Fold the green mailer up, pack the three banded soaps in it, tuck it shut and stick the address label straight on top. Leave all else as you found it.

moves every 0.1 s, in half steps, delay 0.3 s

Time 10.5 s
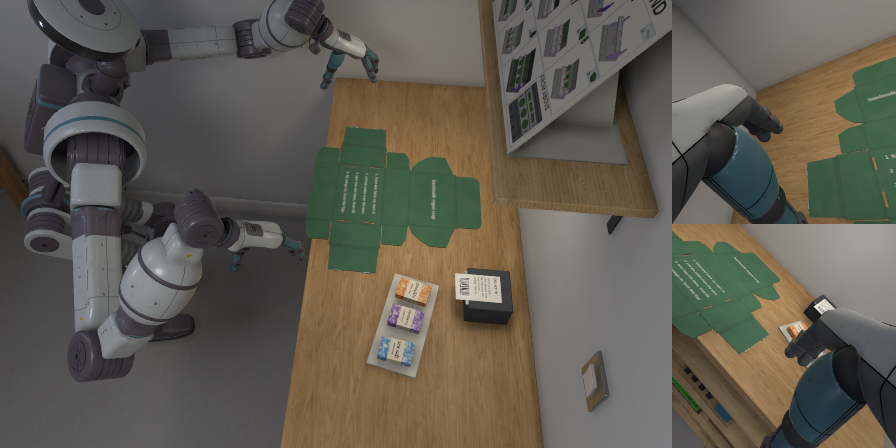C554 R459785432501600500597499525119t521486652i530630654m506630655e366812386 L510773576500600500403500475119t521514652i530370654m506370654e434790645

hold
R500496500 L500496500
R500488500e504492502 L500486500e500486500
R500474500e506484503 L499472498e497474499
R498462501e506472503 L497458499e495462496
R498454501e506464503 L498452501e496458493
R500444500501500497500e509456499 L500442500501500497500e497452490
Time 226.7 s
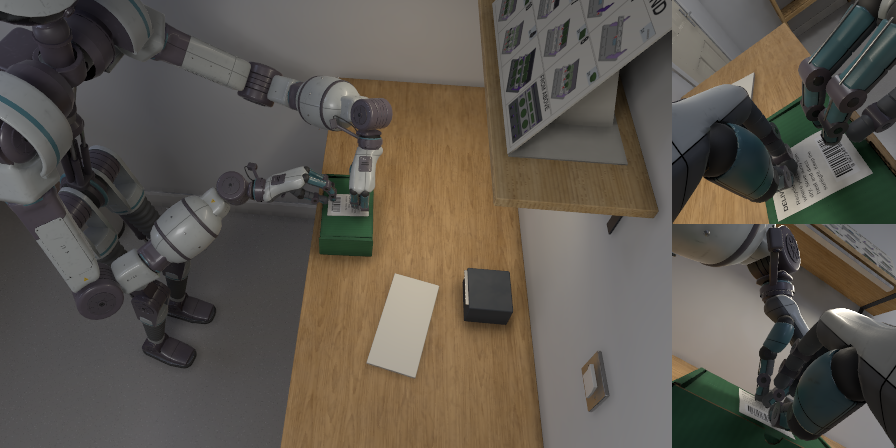C554 R495810500581558494557418494017t521539653i530576654m506577654e345831438 L517814498500600500506500600000t520448652i530437654m506438653e444794595

hold
R507504500
R509504499
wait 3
R484500500t500497500i500503500m500503500 L502522503
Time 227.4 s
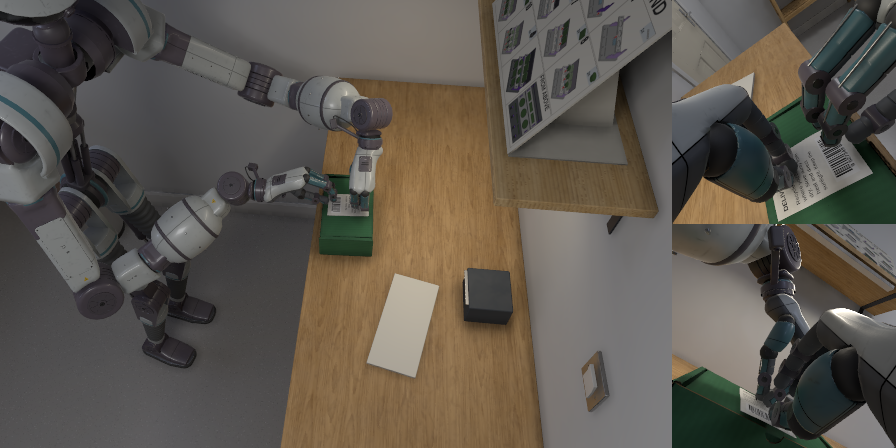C554 R496810500581558494557418494017t521539653i530576654m506577654e346831438 L517814498500600500506500600000t520448652i530437654m506438653e444794595

R466498501t500493500i500507500m500507500e471502489 L502516503
R453494499t500490500i500510500m500510500e463500484 L501514502
R452486493t500489500i500511500m500511500e461498481 Lt503485495
R446472476t500489500i500511500m500511500e458494467 L494514501
R444462456t500492500i500508500e457490451 L485514502i499510496
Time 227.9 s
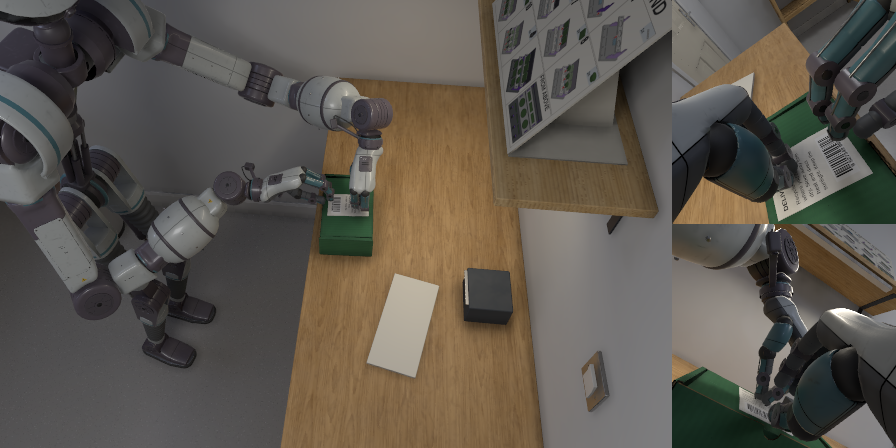C554 R492810500581558494558418494022t521537653i530579654m506580654e343831437 L517814498499600500506500600000t520447652i530437654m506438653e444794595

R455462454e466488453 L471514503t503487496i499509497m500503499
R470474469e476490467 L464514502t503488496m500502499
R486488485e489496485 L468514505t503489496i500507497
Re495500496 L479514503t503492498i500505498m500501500
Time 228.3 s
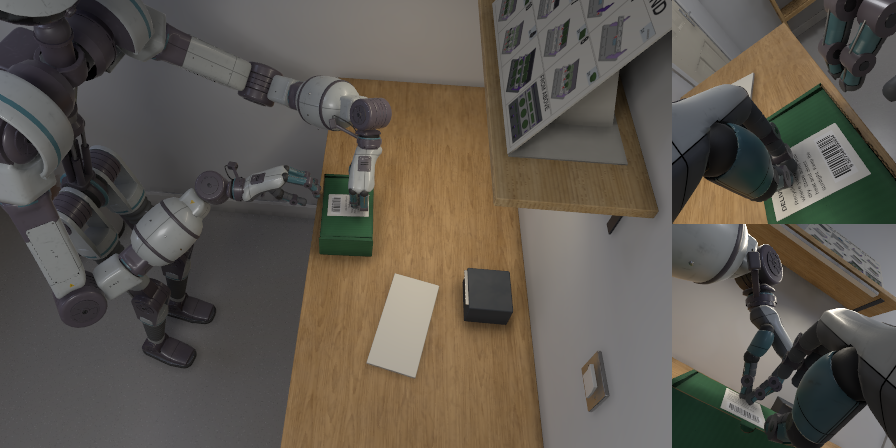C554 R481804495581558494557418494049t521524653i530593654m506593654e335830430 L516814498500600500506500600000t519447653i530436654m506438653e443795596

L489514502t503491497i500506497
Lt503489497i500508497m500502499
Lt503492498i500506498m500502499
Lt503491497i499507498
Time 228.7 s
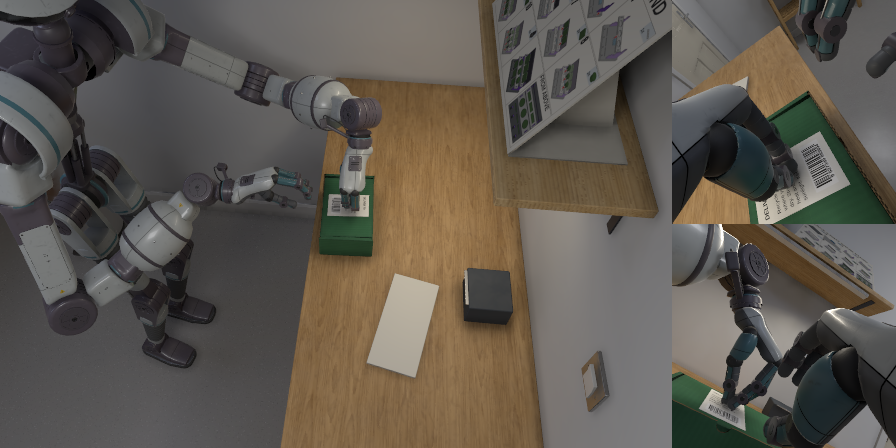C554 R476800491581558494558418494052t521522653i530594654m506594654e332829426 L510815498500600500506500600000t519447653i530436655m506437654e440796599

Lt503494498i499505498m500501499
Lt503495498i499504498
R500502500 Lt503493498i500505498
R498502501 Lt503488496i499508497m500503499
Lt504486495i499510496
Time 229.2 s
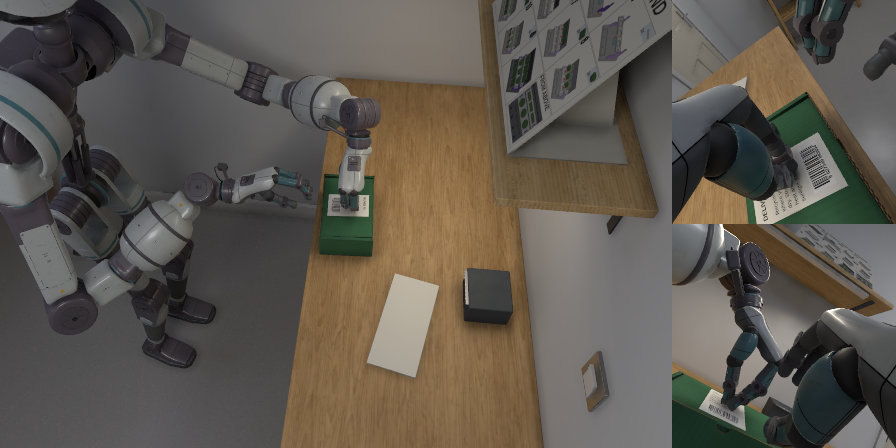C554 R477800491581558494557418494052t521522653i530594654m506594654e332829426 L510815498500600501506499600000t519448653i530436655m506437654e440796599

Lt503488496i499509497
R502502499 Lt503489497i500508497
Lt503490497i500507497m501502499
Rt500497500i500503500m500503500 L489514502t503492498i500506498
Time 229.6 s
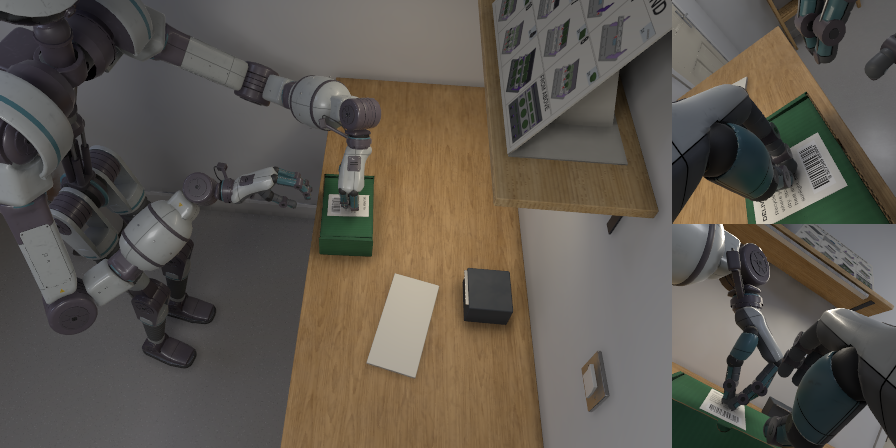C554 R476800491581558494557418494052t521522653i530594654m506594654e331829426 L509815498500600500506500600000t519447653i529436655m505437654e440796599

Rt500493500i500506500m500507500 L476514502t503494498i500505498m500501499
Rt500490500i500509500m500509500 L463514503t503493498
Rt500489500i500510500m500510500 L458514504
Rt500492500i500508500m500508500 L458514504t503491497i499507497m501502499
L461514504
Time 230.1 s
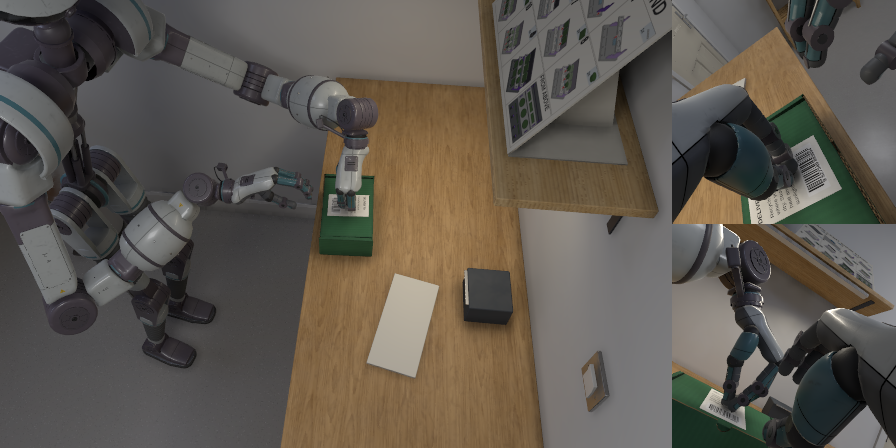C554 R476800491581558494558418494060t521518653i530599654m506599655e331829426 L507815498500600501506499600000t519447653i530436655m506437654e439797600

L469508502t504490497m501503499
L480498502t504488496i499509497
R500498496 L491478508
R497494488 L498450513t503490497i499508497
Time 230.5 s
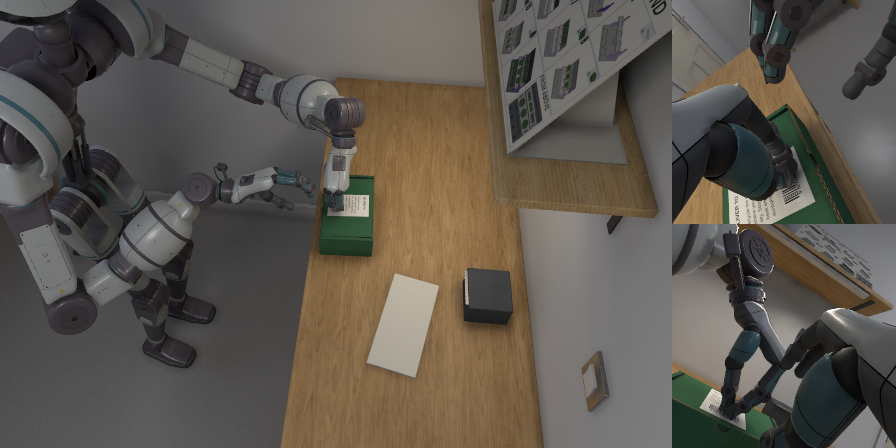C554 R476800491581558494557418494079t521508653i530608654m506608655e331829426 L499815499501600500506499600000t519447652i530436654m506436654e435799603

R491488477 L496436528t503492497i500507497m500502499
R488484468 L486442547t503492498i500506498
R488480463e492486458 L476454567t503491497e485488550
R487478461e493484456 L471460577i499507497m500503499
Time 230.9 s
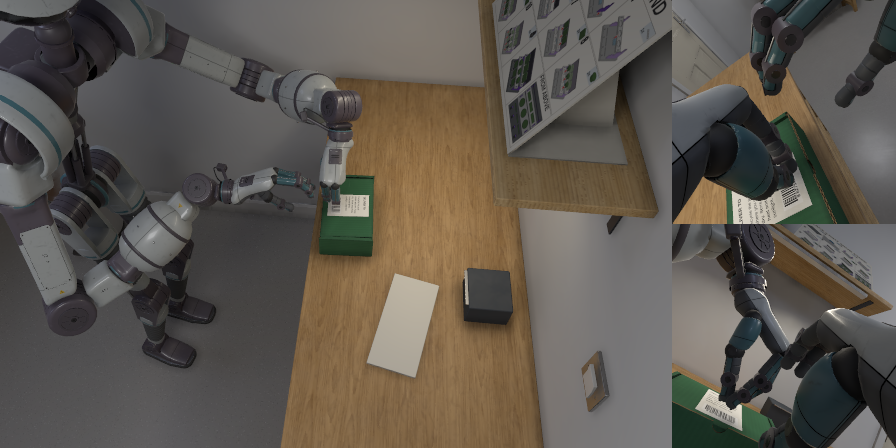C554 R476800490581558494557418494079t521508653i530608654m506608654e331829425 L497810500500600501506499600000t519447653i530436655m506437654e436798605

R488478463e490484459 L468464581t502493498i499506498m500502499
R488480463e489484465 L468466584t502496499i500504499m500501500
R490484471e491486473 L472470574t502500500i500501500m500499500
R494492482e493492483 L478478557t502501499i500500499
